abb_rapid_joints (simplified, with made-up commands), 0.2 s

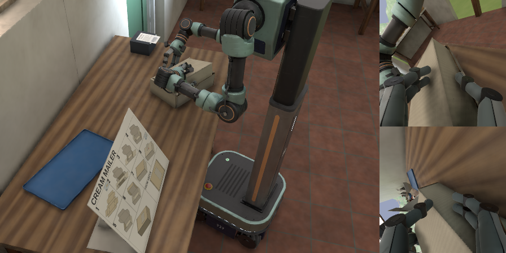R joints 17 -7 69 49 -87 96, 500 12 853, -3 82 -57, -12 -57 -81, 35, tips 0 -27 145, 12 25 146, -12 26 147. L joints -13 6 108 68 -95 -42, 331 60 901, -7 -88 -47, -67 39 -63, 46, tips 0 32 146, 12 -30 146, -12 -32 147. Torso joints 782. Base. Camera -346 1292 1944, 34 -63 -70, -85 -52 5
T_ROB_R: MoveAbsJ [17.1,-7.1,69.2,48.6,-87.5,95.5], v10, fine, tool0;
T_ROB_R: g_MoveTo 35.4;
T_ROB_R: Set_thumb [0.0,-26.7,145.1];
T_ROB_R: Set_index [11.5,25.5,146.2];
T_ROB_R: Set_middle [-11.5,26.1,146.5];
T_ROB_L: MoveAbsJ [-12.7,6.2,108.0,68.2,-94.7,-42.2], v10, fine, tool0;
T_ROB_L: g_MoveTo 45.6;
T_ROB_L: Set_thumb [0.0,32.1,146.1];
T_ROB_L: Set_index [11.5,-29.6,146.3];
T_ROB_L: Set_middle [-11.5,-31.5,147.1];
Set_torso [782.0];
Set_base [0.0,0.0,0.0];

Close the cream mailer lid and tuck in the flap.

T_ROB_R: MoveAbsJ [17.1,-7.1,69.2,48.6,-87.5,95.6], v10, fine, tool0;
T_ROB_R: g_MoveTo 35.8;
T_ROB_R: Set_thumb [0.0,-26.2,145.4];
T_ROB_R: Set_index [11.5,25.2,146.3];
T_ROB_R: Set_middle [-11.5,26.6,146.6];
T_ROB_L: MoveAbsJ [-12.7,6.1,107.9,68.0,-94.6,-42.3], v10, fine, tool0;
T_ROB_L: g_MoveTo 42.0;
T_ROB_L: Set_thumb [0.0,29.8,145.1];
T_ROB_L: Set_index [11.5,-29.7,146.2];
T_ROB_L: Set_middle [-11.5,-29.3,146.0];
Set_base [0.0,0.1,0.0];
